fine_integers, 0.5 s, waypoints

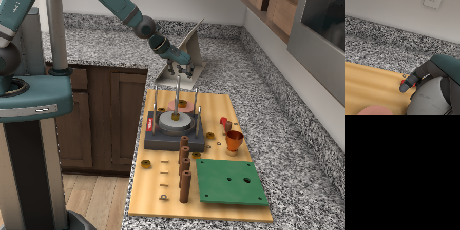R 81 598 1103, -36 25 -90, 57 82 0, 32, tips 15 14 125, 15 79 125, 6 44 74. Base. Camera 1136 175 1556, -82 31 -49, 32 95 8
8051,59810,110262,-8169,-25817,-1840,3196,1507,1430,12466,1545,7874,12528,640,4377,7400,0,0,0

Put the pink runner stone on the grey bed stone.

5629,60897,100692,-7692,-25857,-1747,3163,1491,1443,12467,1543,7855,12526,642,4336,7361,-1,0,1
